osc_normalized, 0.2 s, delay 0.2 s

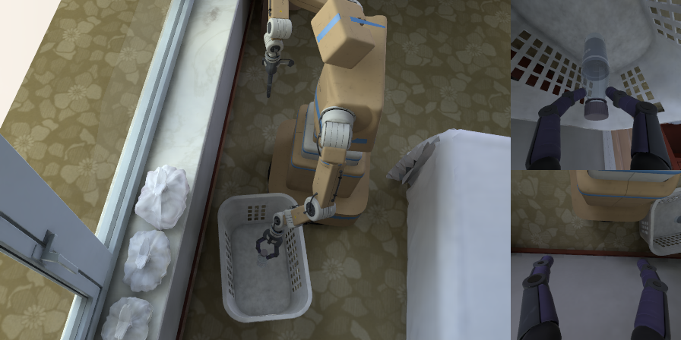R 312 -95 707, -3 0 -100, 0 100 0, 126, tips 0 -74 146, 0 74 147. L 221 528 263, 22 44 -87, -89 46 0, 29, tips 0 23 146, 0 -22 146. Camera 261 1077 2261, 3 -43 -90, -99 -16 4

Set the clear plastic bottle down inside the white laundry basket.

[0.000, 0.003, -0.107, 0.000, 0.000, 0.000, -1.00, 0.000, 0.000, 0.000, 0.000, 0.000, 0.000, -0.003, 0.000, -0.109, 0.000, 0.000, 0.000, 0.78, 0.000, 0.000, 0.000, 0.000, 0.000, 0.000]
